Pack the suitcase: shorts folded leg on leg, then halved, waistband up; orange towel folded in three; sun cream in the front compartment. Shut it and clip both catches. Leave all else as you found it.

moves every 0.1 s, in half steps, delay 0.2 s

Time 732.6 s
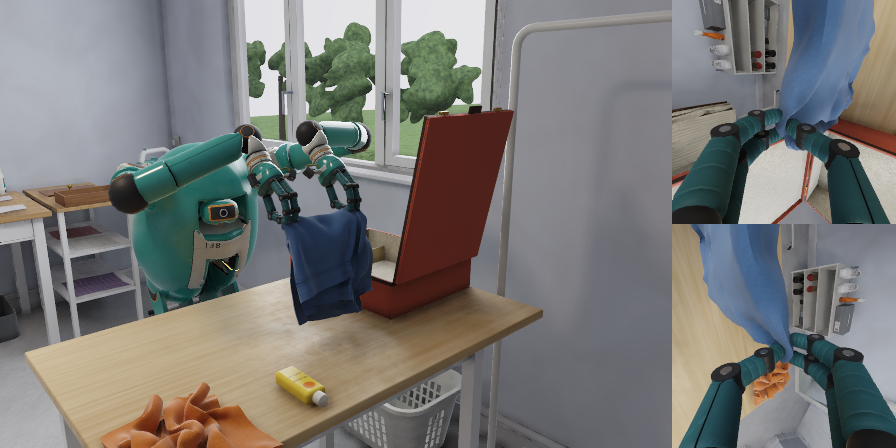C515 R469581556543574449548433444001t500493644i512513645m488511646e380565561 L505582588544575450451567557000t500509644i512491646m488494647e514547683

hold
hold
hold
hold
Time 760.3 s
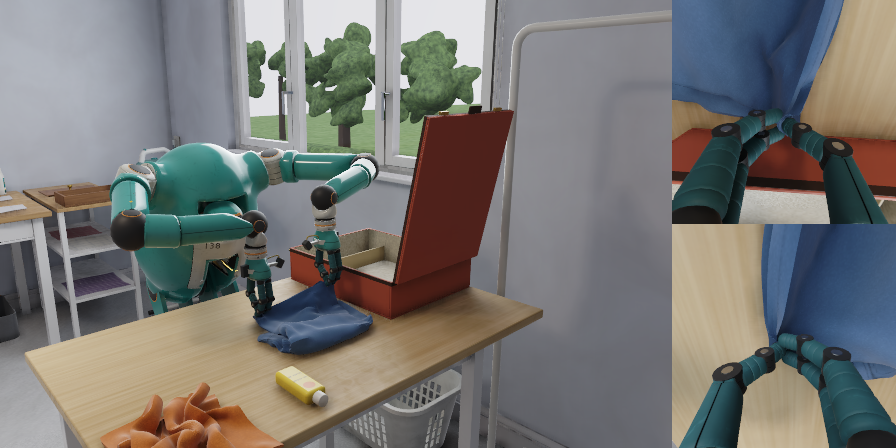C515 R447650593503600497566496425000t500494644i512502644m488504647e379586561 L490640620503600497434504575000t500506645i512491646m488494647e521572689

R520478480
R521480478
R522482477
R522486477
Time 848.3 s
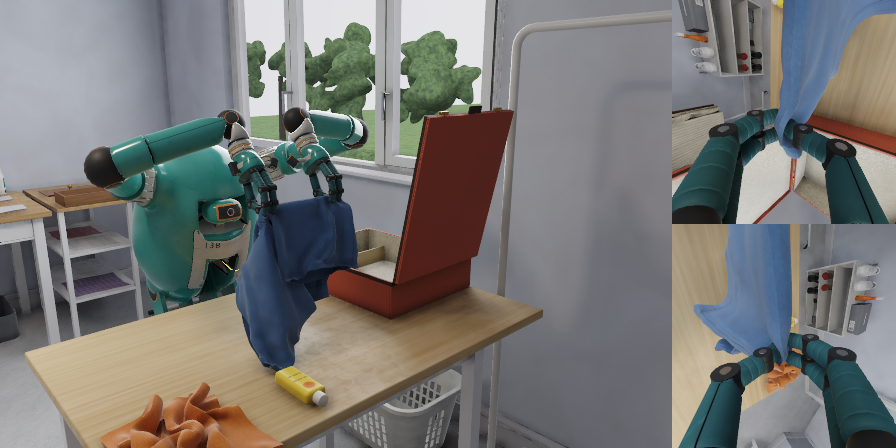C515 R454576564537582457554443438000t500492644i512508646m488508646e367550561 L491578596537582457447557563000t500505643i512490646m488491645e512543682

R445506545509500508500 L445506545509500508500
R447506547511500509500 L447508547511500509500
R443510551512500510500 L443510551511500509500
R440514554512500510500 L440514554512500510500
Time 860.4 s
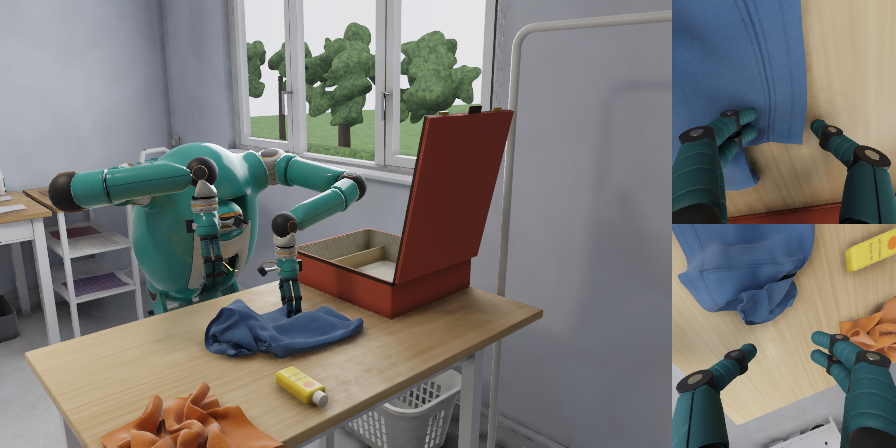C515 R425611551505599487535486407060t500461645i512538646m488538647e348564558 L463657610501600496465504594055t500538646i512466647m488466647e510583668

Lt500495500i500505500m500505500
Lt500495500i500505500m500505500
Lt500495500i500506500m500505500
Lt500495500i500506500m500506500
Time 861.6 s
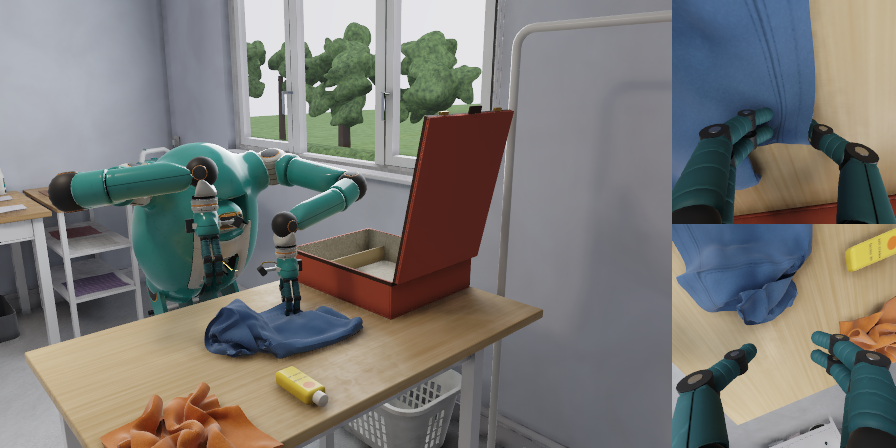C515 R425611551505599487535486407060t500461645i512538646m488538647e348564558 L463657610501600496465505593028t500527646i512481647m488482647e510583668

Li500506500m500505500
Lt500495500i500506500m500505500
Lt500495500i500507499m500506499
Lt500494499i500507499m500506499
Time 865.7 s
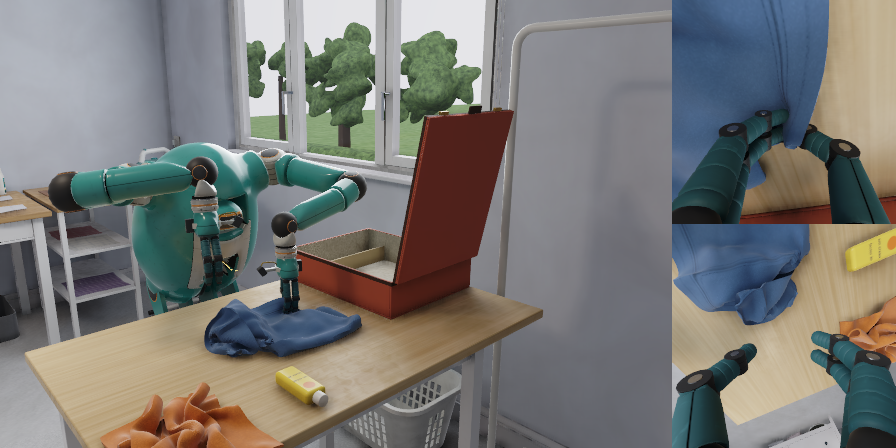C515 R425611551505599487535486407060t500461645i512538646m488538647e348564558 L463657610501600495465505593000t500511645i512497645m488497646e510583668

L500450500498496499500
L503444500498496499500
L503444500498494499500
L503444500497494497500
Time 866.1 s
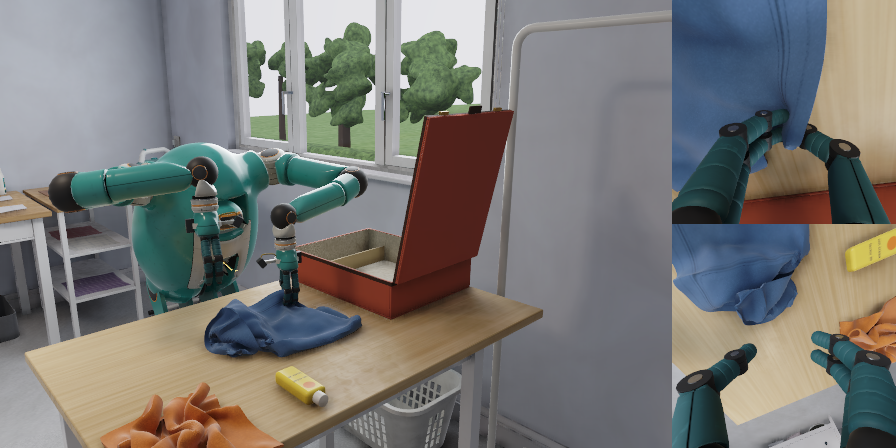C515 R425611551505599487535486407060t500461645i512538646m488538647e348564558 L463648610503600494462507592000t500511645i512498645m488497646e511577669

L504444498496494499500
L507444498496494499500
L508446497497494497500
L510444495495492496500
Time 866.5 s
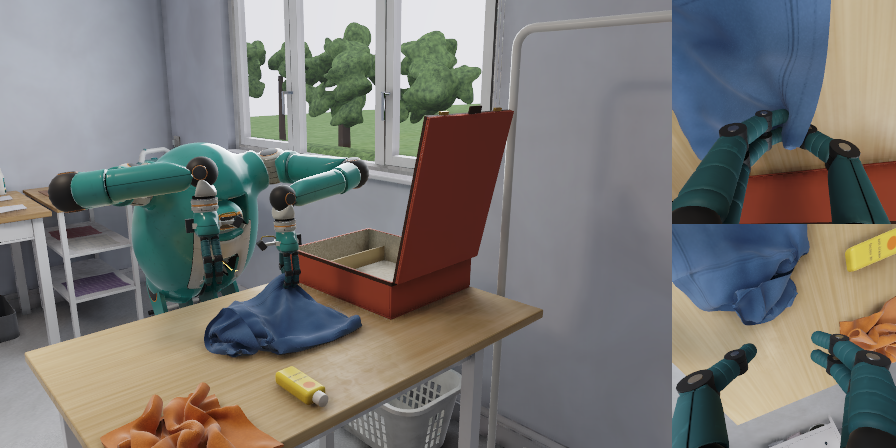C515 R425611551505599487535486407060t500461645i512538646m488538647e348564558 L464635609504600491458510590000t500511645i512498645m488497646e512570670

L511444493494492498500
L512446495496494499500
L514448493496494499500
L512452495497494497500
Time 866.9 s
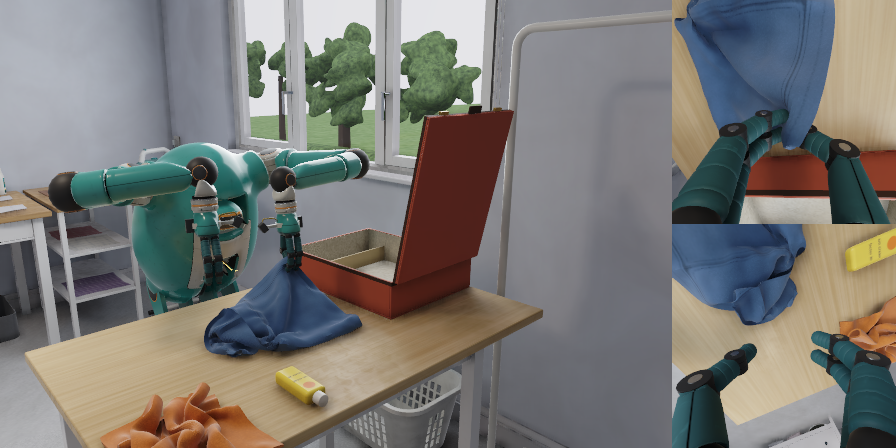C515 R425611551505599487535486407060t500461645i512538646m488538647e348564558 L466623608507599488453514587000t500511645i512498645m488498646e512564672

L511458493497494497500
L510468495
L507478498498498499500
hold
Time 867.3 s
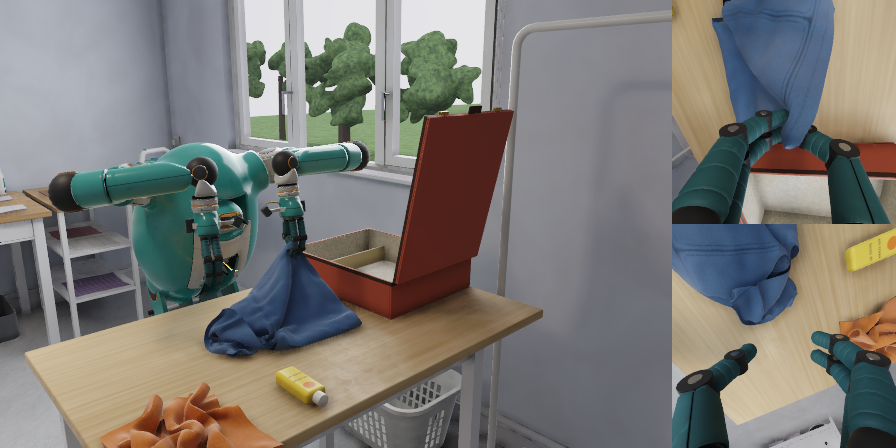C515 R425611551505599487535486407060t500461645i512538646m488538647e348564558 L469613607509599486450517585000t500511645i512498645m488498646e512559673

L500496500
L500500500
hold
hold
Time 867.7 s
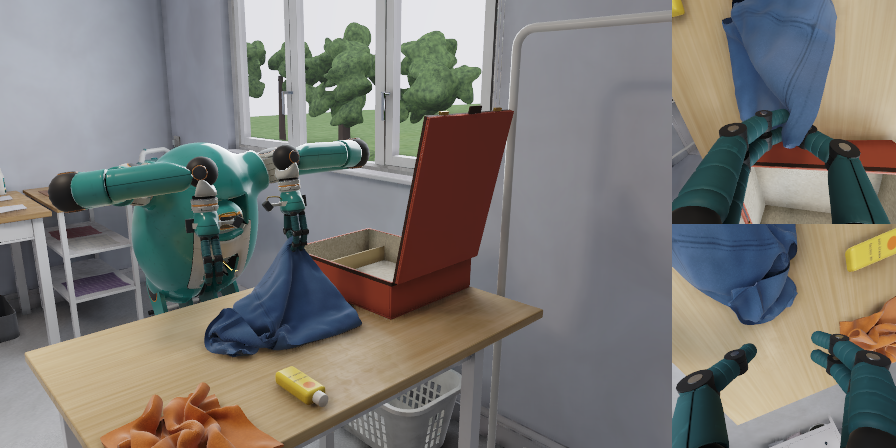C515 R425611551505599487535486407060t500461645i512538646m488538647e348564558 L470611607509598485450517585000t500511645i512498645m488498646e512558673

hold
L505486494497496500500
L511470483494492498500
L518456473491488495500
L520448464491486492500e485468490
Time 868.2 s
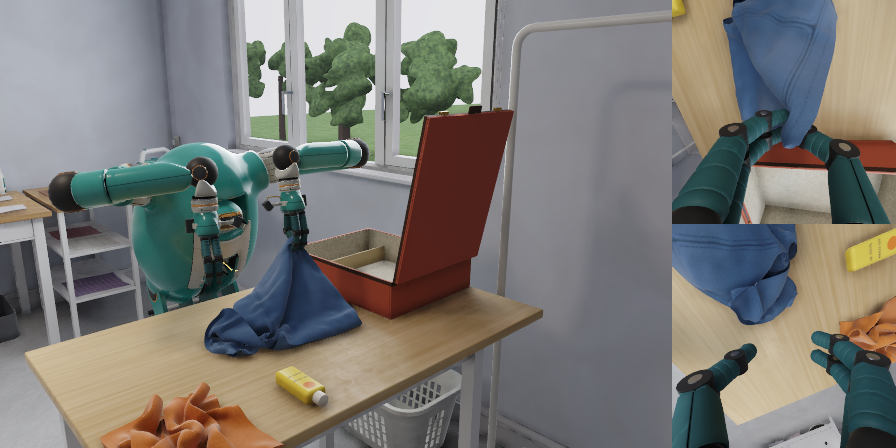C515 R425611551505599487535486407060t500461645i512538646m488538647e348564558 L471609606510598484448519583000t500511645i512498645m488498646e512557673

L524448460491484492500e482466487
L525454455490484494500
L526464454490484494500
L526468451491484492500
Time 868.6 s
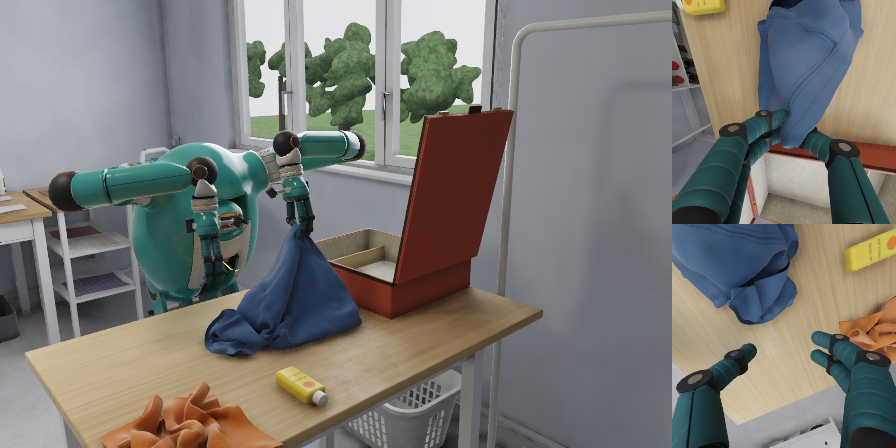C515 R425611551505599487535486407060t500461645i512538646m488538647e348564558 L476598596518596478439528574000t500511645i512498645m488498646e508551670

L527472447494482492500
L527474444494482492500
L528478442492482494500
L528480440492482494500
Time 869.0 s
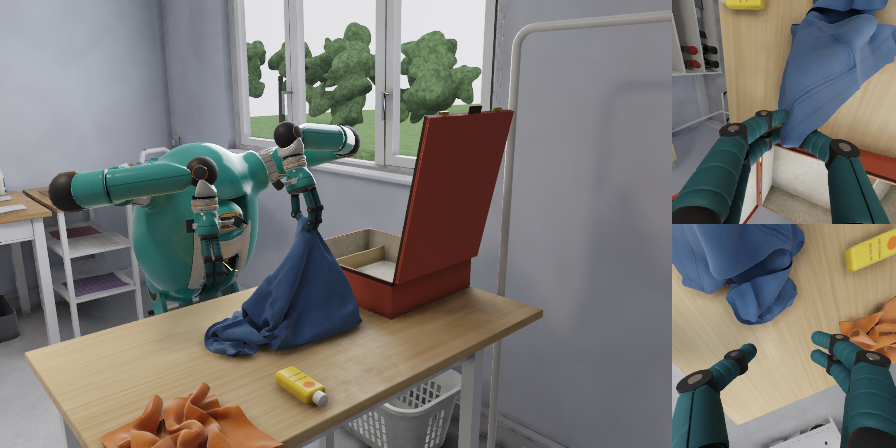C515 R425611551505599487535486407060t500461645i512538646m488538647e348564558 L482592586525594477432534565000t500511645i512498645m488498646e502548664

L525486443494484492500
L523492449495486493500
L518494460495490496500
L513496472495494496500
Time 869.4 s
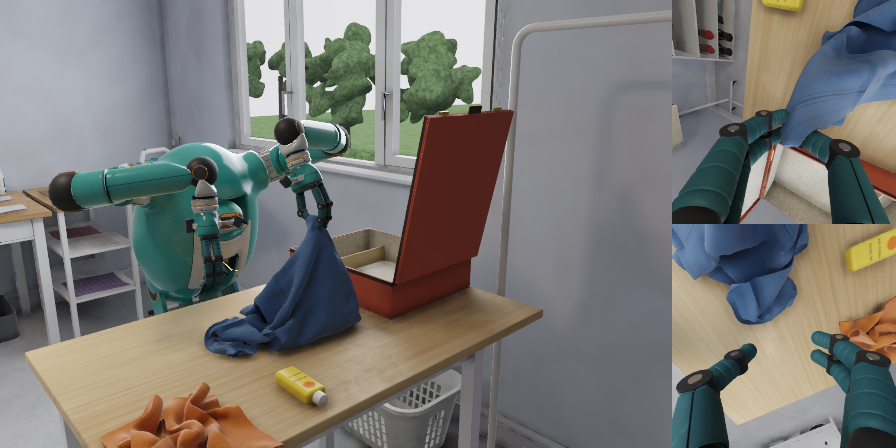C515 R425611551505599487535486407060t500461645i512538646m488538647e348564558 L488589572533592477426540554000t500511645i512498645m488498646e493547655

L506498487
L501500496
hold
hold
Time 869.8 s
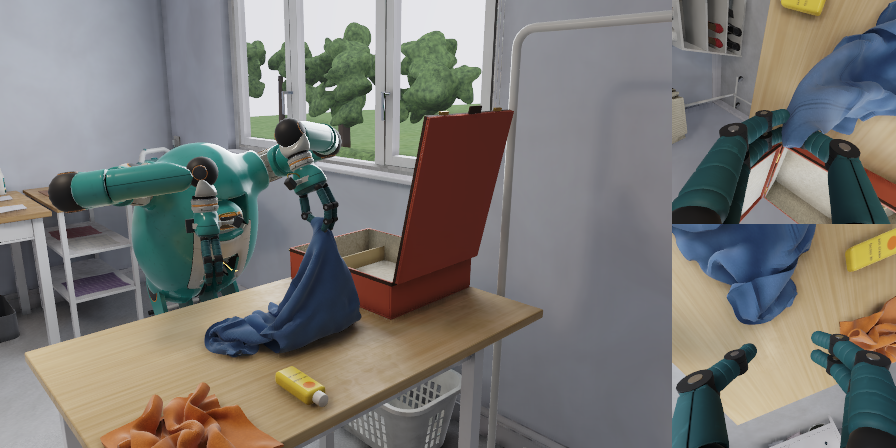C515 R425611551505599487535486407060t500461645i512538646m488538647e348564558 L490588568535591476425542551000t500511645i512498645m488498646e490547653

hold
hold
hold
hold
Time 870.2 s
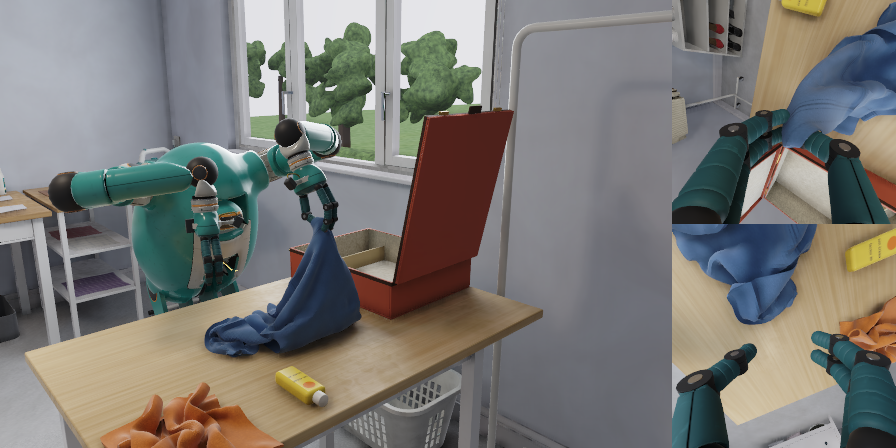C515 R425611551505599487535486407060t500461645i512538646m488538647e348564558 L490588568535591476425542551000t500511645i512498645m488498646e491547653

hold
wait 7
R505502515500506500500t500505500i500495500m500495500 L503500500499500502500
R512504532500514500500 L505504497496502505500
R519506548502520501500t500505500i500495500m500495500 L511508493495504506500
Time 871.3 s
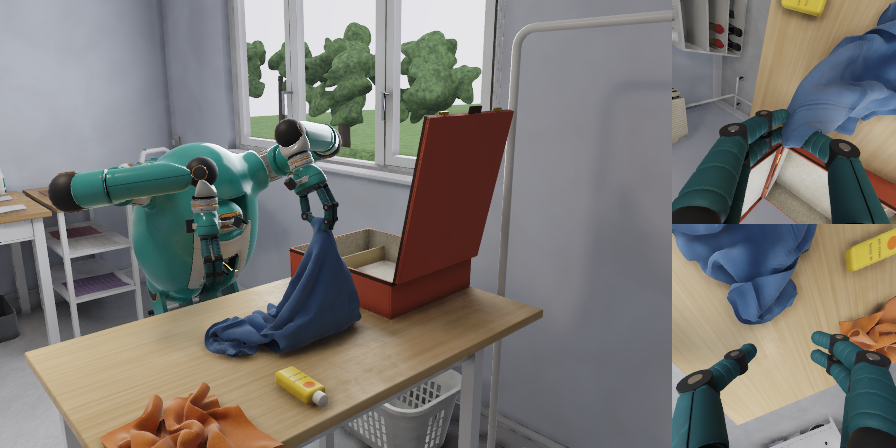C515 R425611552505599487533486407058t500462645i512537646m488537647e349564558 L490588568534591475425542551000t500511645i512498645m488498646e491547653

R526508559503524500500t500504500i500496500m500496500 L514510493494504508500
R531510563503526500500t500507499i500495499m500494499e543498499 L514510493491504508500
R530512560502528501500t500502500i500498500m500498500 L512512492491504508500
R530514557502528501500t500507499i500494499m500494499 L515512492491506508500
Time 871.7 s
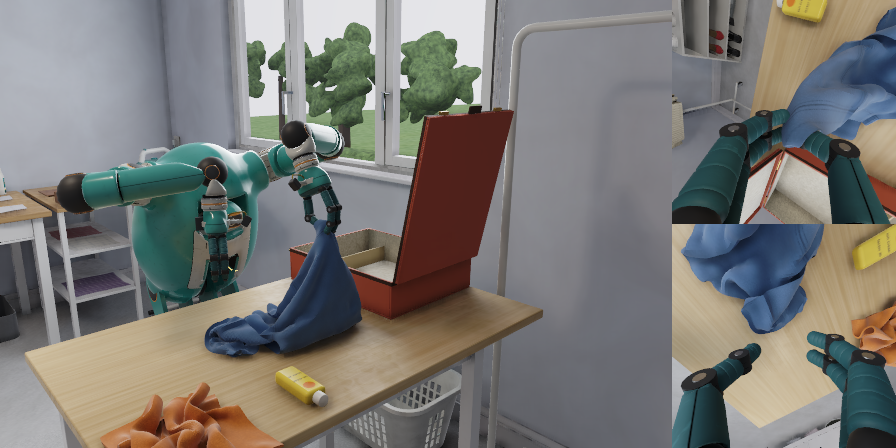C515 R431613564503599488517487402046t500468645i512531646m488531647e357564557 L493590566529591470424541551000t500511645i512498645m488498646e495550655

R531516553503528500500t500499501i500500501m500501501 L515512492491506508500
R532516549503526500500 L515514492492504509500
R534518547503526500500 L512514492492504509500
R536520544503528500500i500501500m500501500 L512516492492506506500
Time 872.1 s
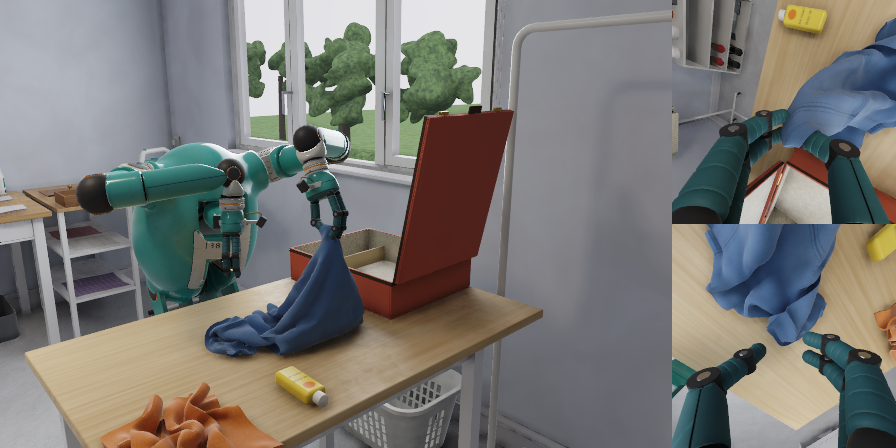C515 R437616576500599489496489401042t500470645i512529647m488530647e368566558 L496593564522590463423539551000t500511645i512498645m488498646e499553658

R537520540503528500500t500499500 L515514492492506506500
R537520534503528500500 L515516492492504509500
R537522531501528498500 L515516492494504508500
R538524530501526498500 L513516490493504505500
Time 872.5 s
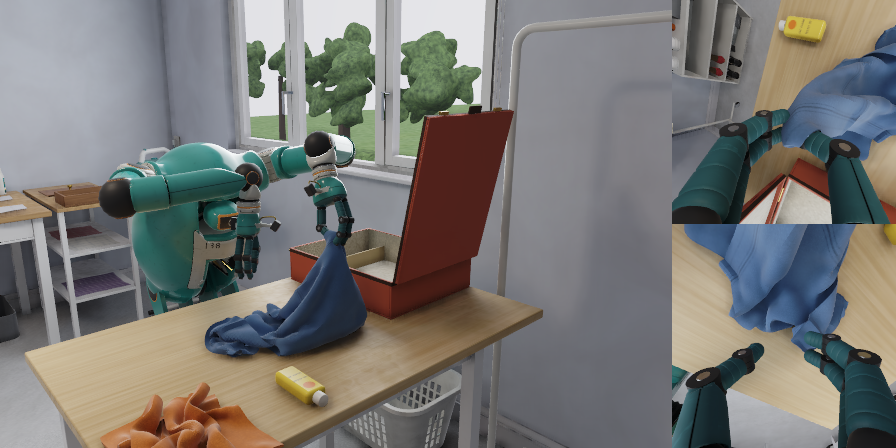C515 R444620584498600491477491403044t500469646i512530647m488530647e379569560 L498596562516589458423538552000t500511645i512498645m488498646e502557660

R539526528501526498500 L513516490493504505500
R540530527501528498500 L515518492492502506500
R541534522501528498500 L516520493494502508500
R541536519501526498500 L514520493495504506500
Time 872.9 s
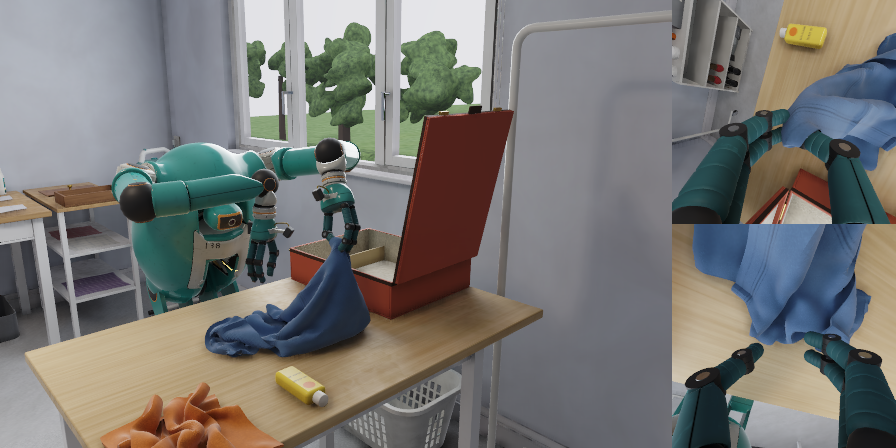C515 R454627591497600493455492411045t500468646i512530647m488530647e389573564 L501601560510588453423537552000t500511645i512498645m488498646e504561661

R541536517501526498500 L512520492493504505500
R542538515501528498500 L513520490493504505500
R542540512501526498500 L515520492493504505500
R540538508500524497500 L512520492495502506500
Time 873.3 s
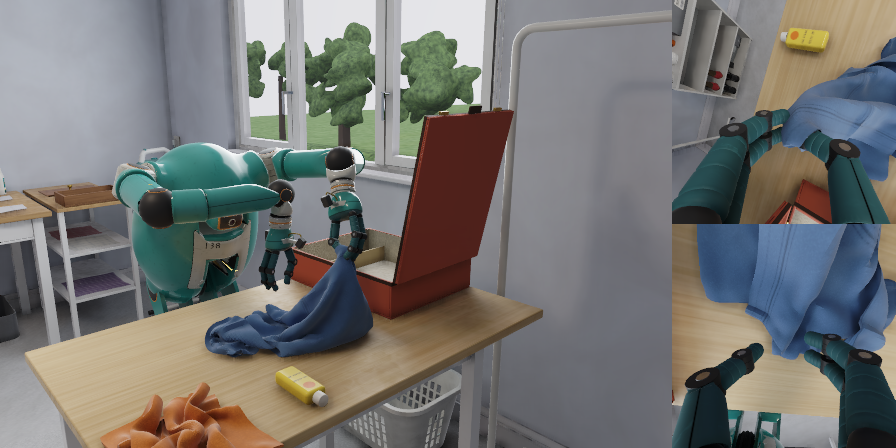C515 R462634595496600495440493421045t500468646i512530647m488530647e398578569 L504604558505586449422536552000t500511645i512498645m488498646e506565662

R534532503498522499500 L511516493495502506500
R524524502500516500500 L507512495
R519518503501510498500 L505508497496502502500
L501506498
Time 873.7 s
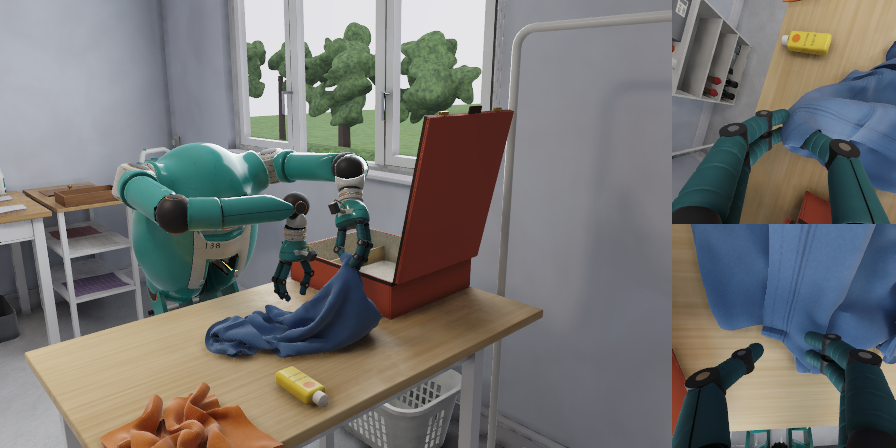C515 R471642597495600496426494433045t500468646i512530647m488530647e404582573 L507609557501584446422534552000t500511645i512498645m488498646e506568663

R503502500
hold
hold
hold
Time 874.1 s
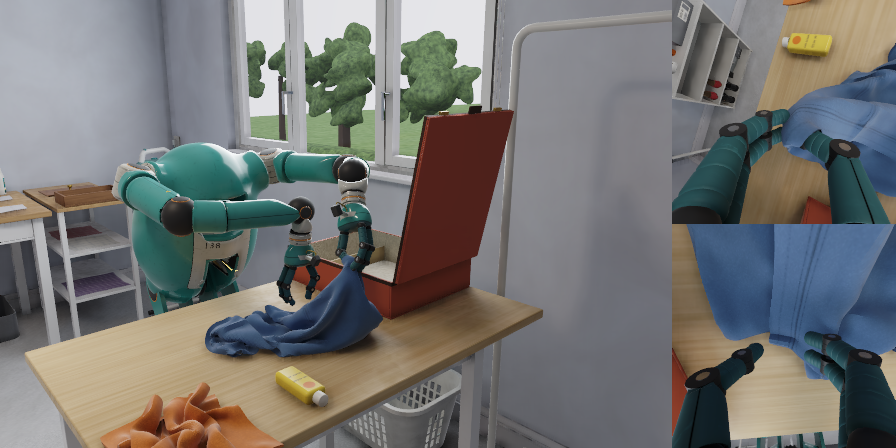C515 R472643597496600497424495435045t500468646i512530647m488530647e405582574 L507609556500583445422535553000t500511645i512498645m488498646e507569663

hold
R484494497 L495486506503500500500
R465486491 L485470514504500498500
R447480489 L475452523505500497500
R434476488 L470444532507498498500
R429474487 L467440535507498498500
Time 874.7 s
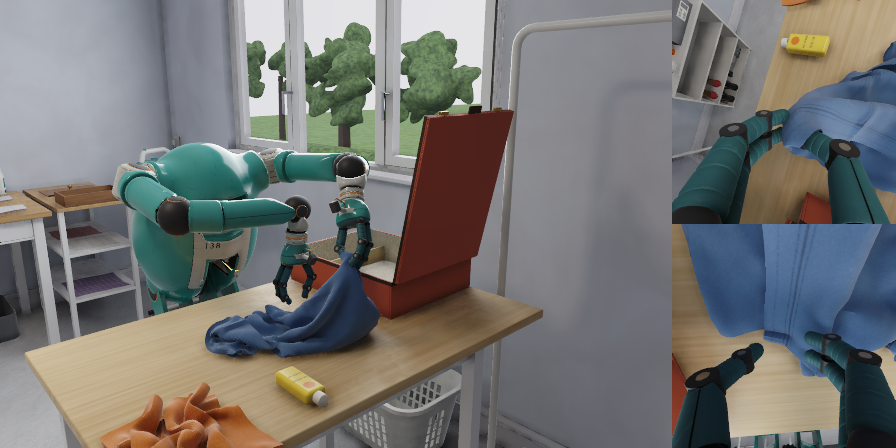C515 R467641596496600496424495435045t500468646i512530647m488530647e399581570 L505605558501584446423534553000t500511645i512498645m488498646e507565664

R431476488 L466442537508500497500
R435480490 L465444538510500498500
R437482488 L465446538508498499500
R441486489 L463452540507500498500
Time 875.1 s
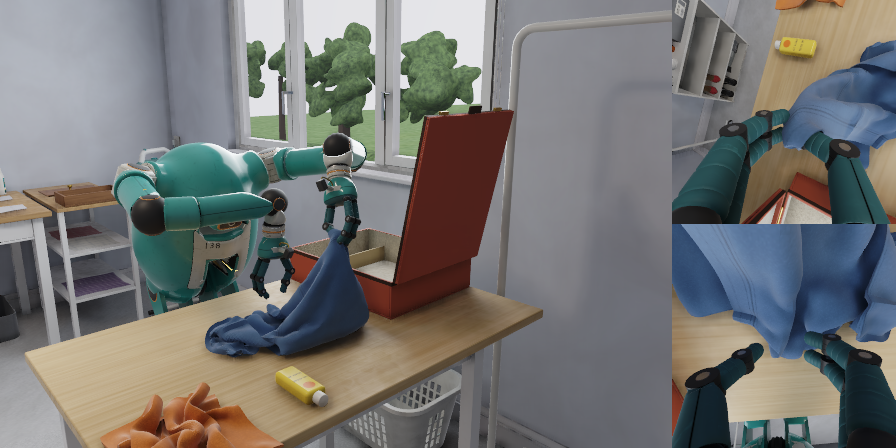C515 R450635593497600496425495435045t500468646i512530647m488530647e385578563 L497591568503588452423533555000t500511645i512498645m488498646e508557667

R445488490 L462456541507500498500
R447490491 L462456544508500499500
R447492491 L460456544509500502500
R448494493e448484490 L458456546507500504500
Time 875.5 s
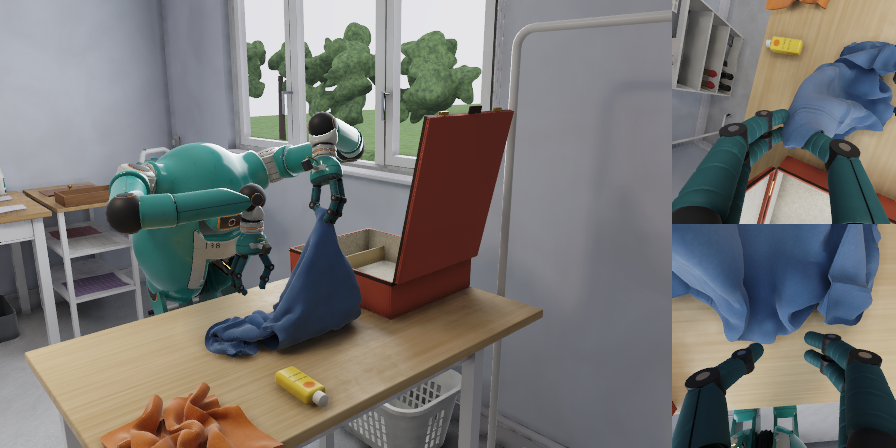C515 R438633590496600496425495435045t500468646i512530647m488530647e374576559 L489581577505590457423531556000t500511645i512498645m488498646e508550670

R451494493 L456458549507500504500
R454494492 L454460550509500502500
R454496492 L456464552509500502500
R457496495 L455468553507502504500
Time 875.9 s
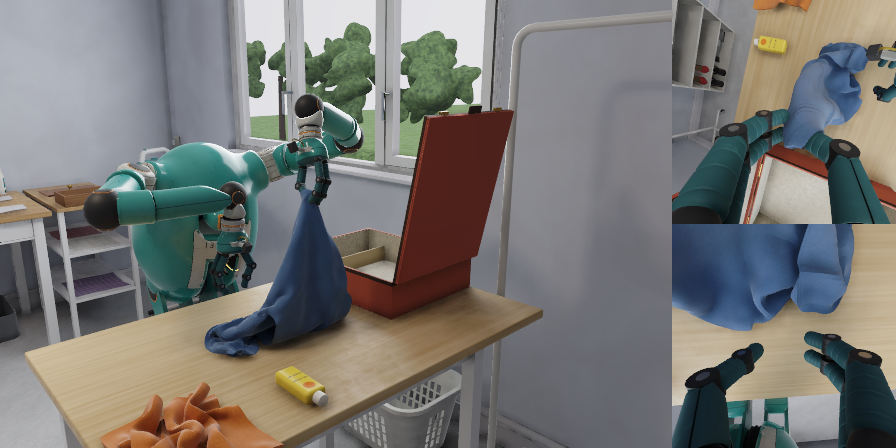C515 R428631589496600496425495435045t500468646i512530647m488530647e363573557 L480573586504592461423527557000t500511645i512498645m488498646e508544673

R461496496 L452476553507502504500
R465498494 L452486553507500504500
R467500496 L450492555506500505500e503484518
R467500496 L447498562505502507500e506488521
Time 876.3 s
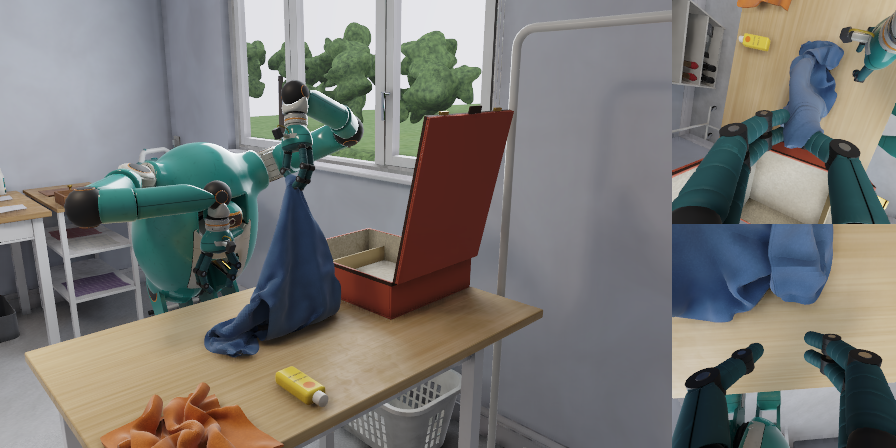C515 R419630588496600496425495435045t500468646i512530647m488530647e353572557 L470567598502594466423523559000t500511645i512498645m488498646e508540676

R470498495500502500500 L442500568505502507500e504488520
R471500497 L440502570503502508500e503488518
R476500498500500500500 L441498566503502508500
R480500499 L456502552503502508500
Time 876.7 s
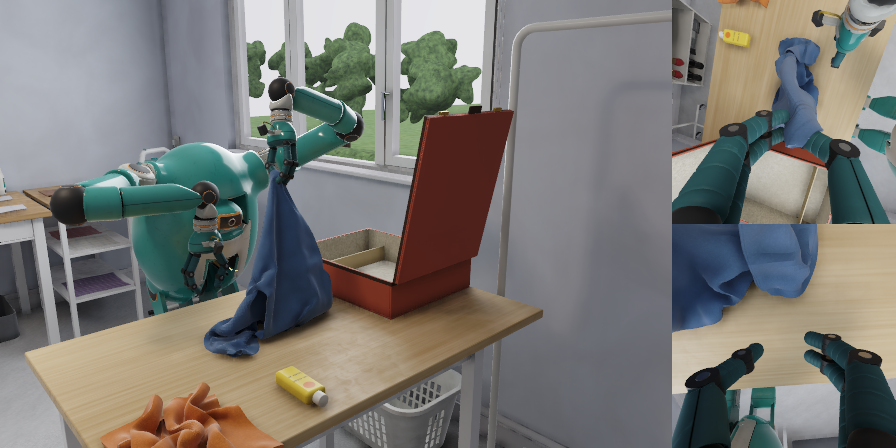C515 R411630586496600496424495435045t500468646i512530647m488530647e346570557 L456567614497595469422518560000t500511645i512498645m488498646e509537681

R486502498 L470510535503502508500
L491526511502500504500
L510544488499500502500
L524558475496500499500
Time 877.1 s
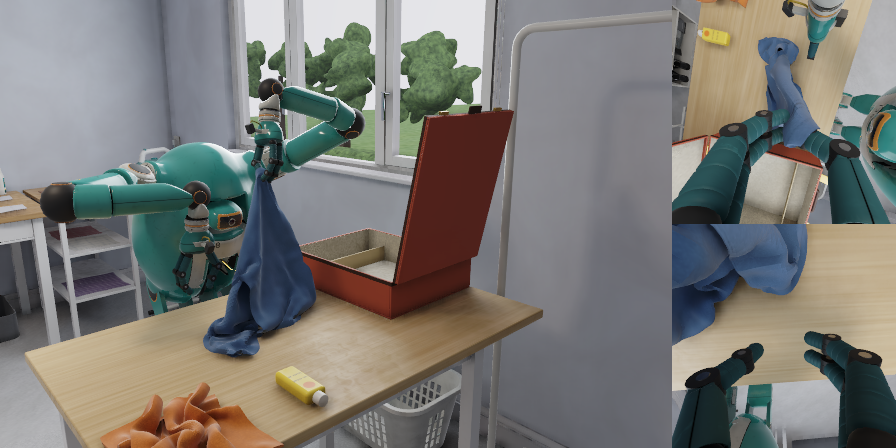C515 R408631586496600496424495435045t500468646i512530647m488530647e342569558 L449570622493595470422514561000t500511645i512498645m488498646e510537683

L530564468494500498500
R503498503 L531560466493500499500
R505498504 L534554466492500501500
R509500508 L537548466489498501500
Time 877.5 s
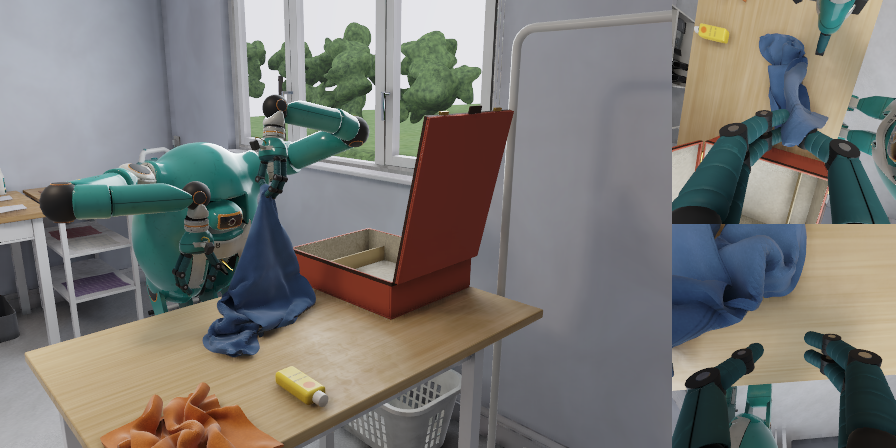C515 R408631586496600496424495435045t500468646i512530647m488530647e343569558 L454581616493594467422516561000t500511645i512498645m488498646e514546683

R512500510 L540546463489498501500e517530517
R514500512 L542546463490500499500
R515500516 L544544461490500499500
R518500518 L548540459489500501500
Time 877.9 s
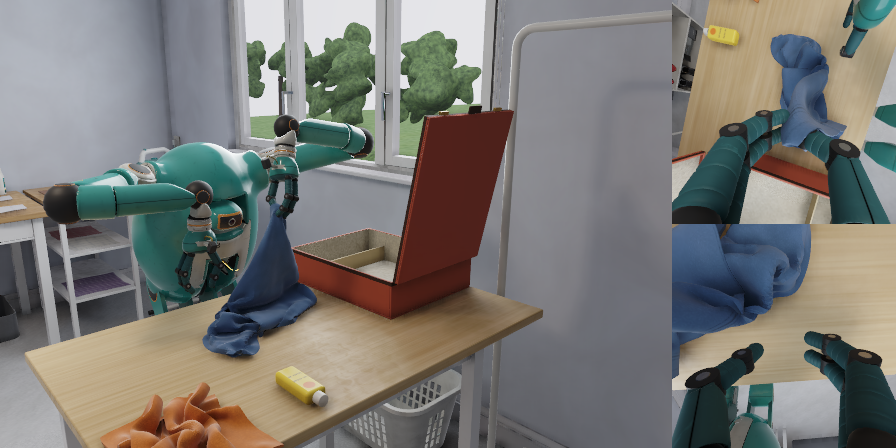C515 R411630588496600496424495435045t500468646i512530647m488530647e346570557 L464593607493591459422520559000t500511645i512498645m488498646e517553686

R521500518 L552536458489500501500
R524500521 L553534456489500501500
R526500522 L555532455489500501500
R526500522 L552526458490500499500
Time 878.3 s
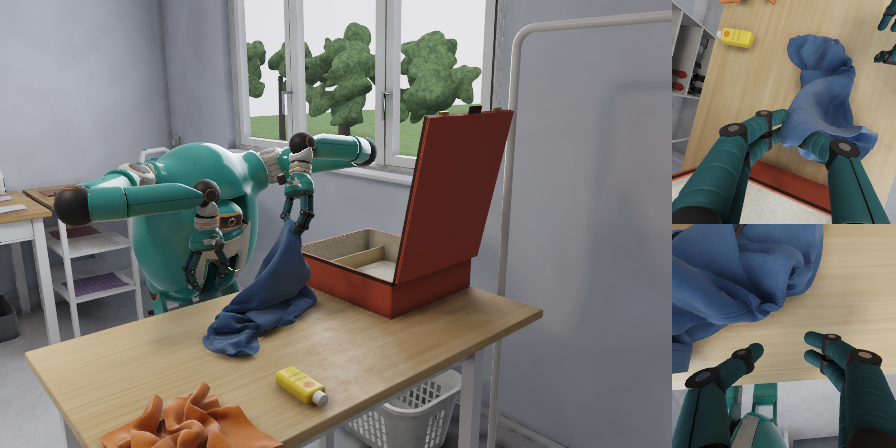C515 R415630593496600496424495435045t500468646i512530647m488530647e354572557 L474602598492588452422524557000t500511645i512498645m488498646e520561688

R523500519 L547520461493498499500
R518500516 L534512469494498500500
R512500510 L524508478494500500500
R506500505 L513502490
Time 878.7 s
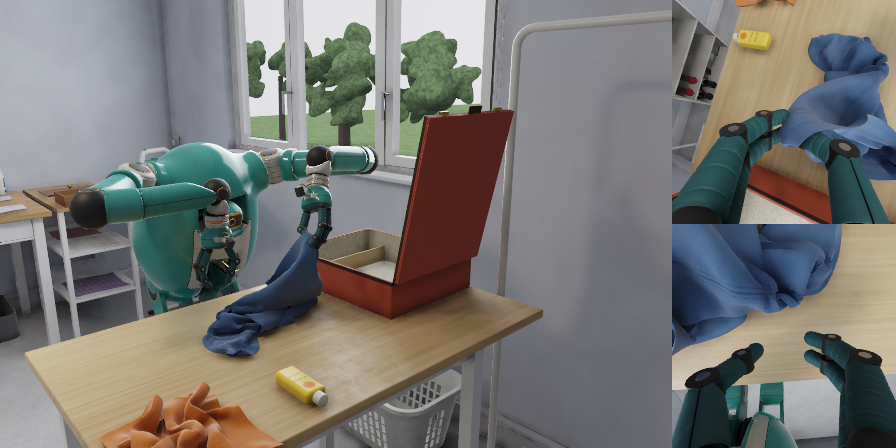C515 R420630597496600496424495435045t500468646i512530647m488530647e361574557 L484606589492585448421527555000t500511645i512498645m488498646e520566687

L504500498
L500498500498500499500
hold
hold
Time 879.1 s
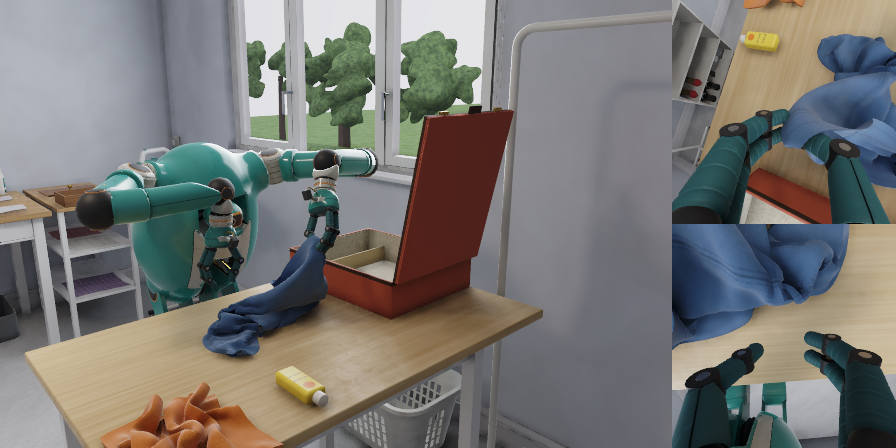C515 R421630598496600496424495435045t500468646i512530647m488530647e362574557 L486606588492584446421528555000t500511645i512498645m488498646e520567687

hold
L500500500
hold
hold
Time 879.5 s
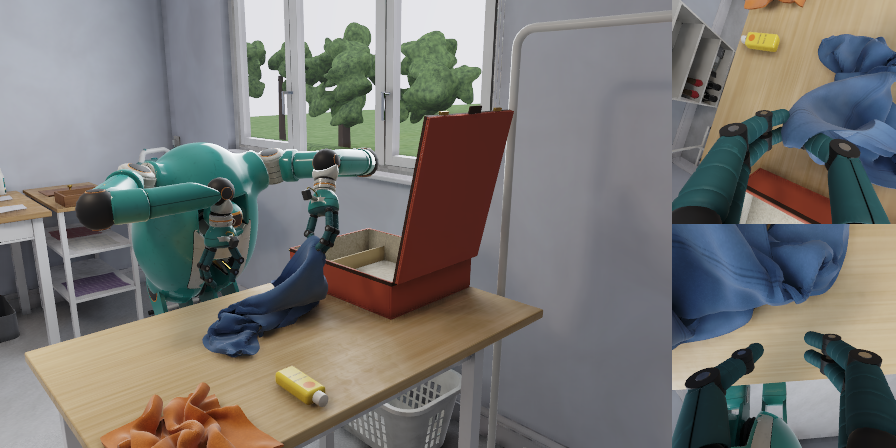C515 R421630598496600496424495435045t500468646i512530647m488530647e362574557 L486607588493584446421528555000t500511645i512498645m488498646e520567687

hold
hold
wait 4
R508500509t500493500i500507500m500507500 L502500494
R516500519i500508500m500508500 L506500487500500497500
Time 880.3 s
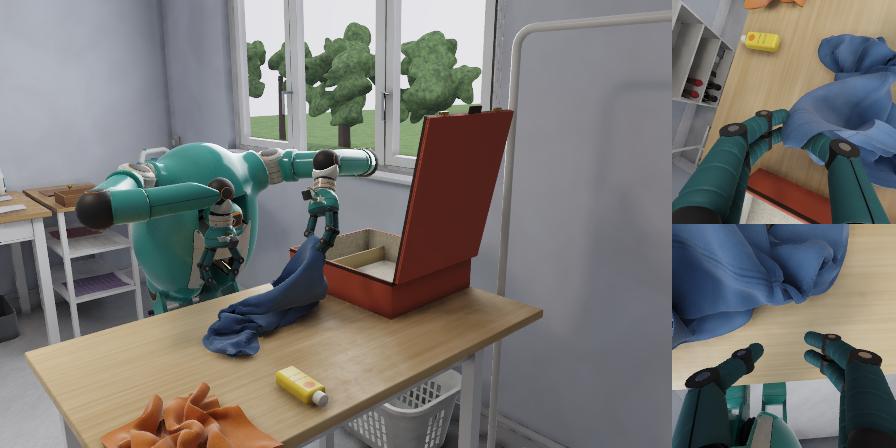C515 R421630598496600496424495435045t500468646i512530647m488530647e362574557 L486607588493584446421528555000t500511645i512498645m488498646e520567687

R523500528t500494500e540498505 L511500478500502494500
R528500535 L513500472498504493500
R532500540 L512500471498504493500
R532500540 L513500469498502493500
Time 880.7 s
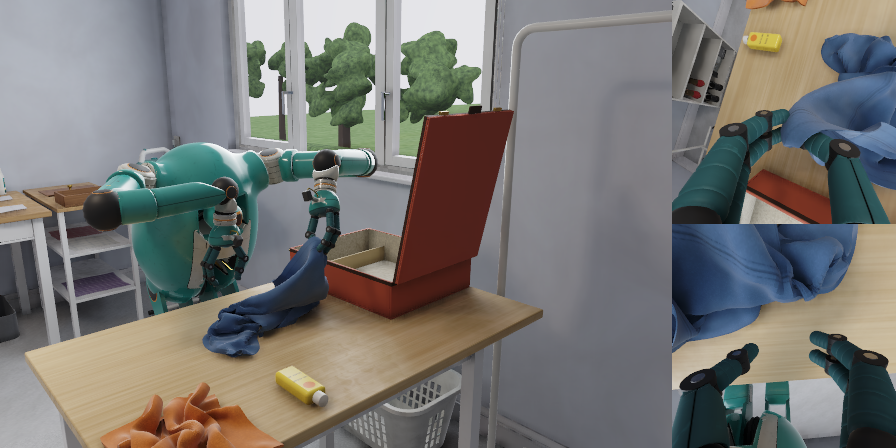C515 R426630603496600496424495435059t500462646i512537647m488538647e371574558 L488607583494584446423531556000t500511645i512498645m488498646e519567684

R530500539 L513498469498502493500
R530500539 L512500471498502493500
R528500535 L512500474498502493500
R524500531 L511500478500502494500
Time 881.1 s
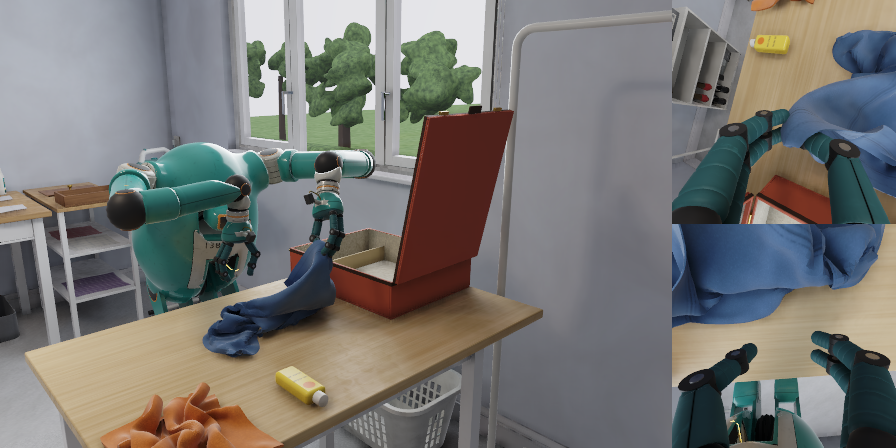C515 R433631612496600496424495435059t500461646i512538647m488538647e383575562 L491607576497584445426535557000t500511645i512498645m488498646e517567679

R517500523 L507498482500502494500
R511500515 L505498488
R506500508 L502498494
L500500497
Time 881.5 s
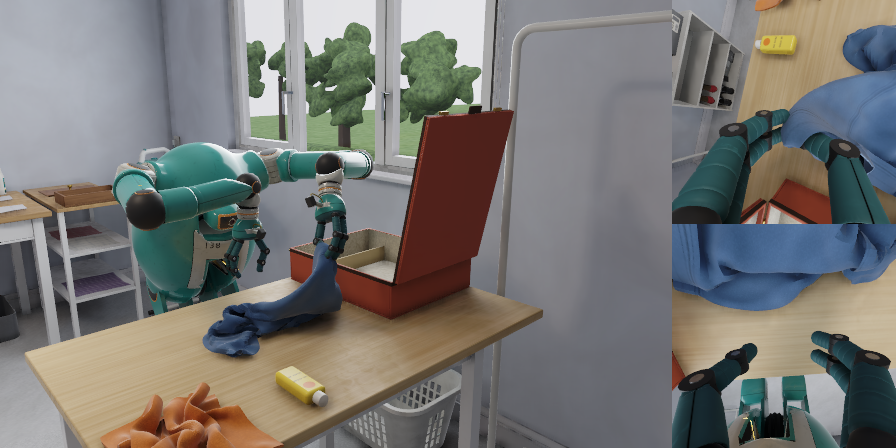C515 R437631617496600496424495435059t500461646i512538647m488538647e389576564 L493607573500584445428538558000t500511645i512498645m488498646e515567676

hold
hold
hold
hold
